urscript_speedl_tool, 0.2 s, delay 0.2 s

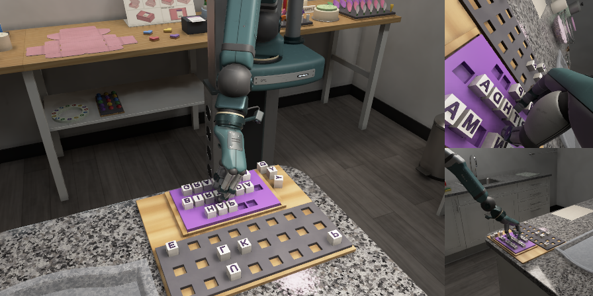R -7 522 640, -36 93 -6, 25 4 -97, 14, tips 15 26 124, 15 68 125, 6 43 73. Base. Camera 561, 0 54 84, 100 0 0

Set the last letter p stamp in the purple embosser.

speedl(in_tool([-0.002, 0.019, -0.061, 0.01, 0.02, -0.03]), a=5)
rq_move(216)
set_thumb([0.000, 0.000, 0.000])
set_index([0.000, 0.000, 0.000])
set_middle([0.000, 0.000, 0.000])
set_base([0.000, 0.000, 0.00])
